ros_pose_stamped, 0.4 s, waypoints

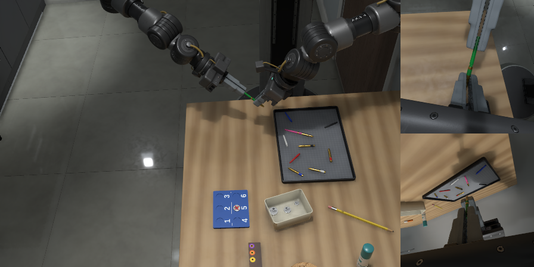R 535 -88 150, 14 81 -57, -97 23 9, 3. L 545 -33 120, -10 -56 -82, -98 18 0, 6. Camera 1509 87 1106, -62 -21 -75, -20 97 -10
right_pose: {position: {x: 0.5352, y: -0.0883, z: 0.1499}, orientation: {x: -0.533, y: 0.709, z: 0.316, w: 0.337}}
right_gripper: {position: 0.0035}
left_pose: {position: {x: 0.5449, y: -0.0328, z: 0.1200}, orientation: {x: 0.611, y: -0.732, z: 0.194, w: 0.229}}
left_gripper: {position: 0.0059}

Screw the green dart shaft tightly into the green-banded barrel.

right_pose: {position: {x: 0.5362, y: -0.0879, z: 0.1495}, orientation: {x: -0.167, y: 0.872, z: 0.431, w: 0.164}}
right_gripper: {position: 0.0000}
left_pose: {position: {x: 0.5447, y: -0.0330, z: 0.1200}, orientation: {x: 0.611, y: -0.732, z: 0.194, w: 0.229}}
left_gripper: {position: 0.0000}
